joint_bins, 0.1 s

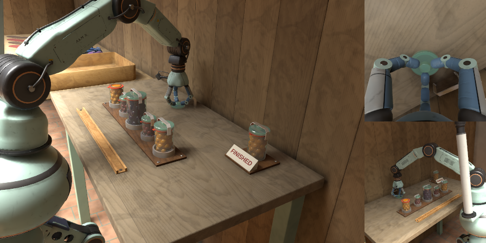R joints -22 48 68 -5 55 13, 558 240 11, 0 0 -100, 98 21 0, 26, tips 0 -21 133, 18 10 133, -19 11 133. Torso joints 216. Base. Camera -39 -840 491, 45 79 -42, 87 -49 2

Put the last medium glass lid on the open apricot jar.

128 129 128 128 128 128 31 128 129 128 127 127 128 129 127 128 128 128 128 128
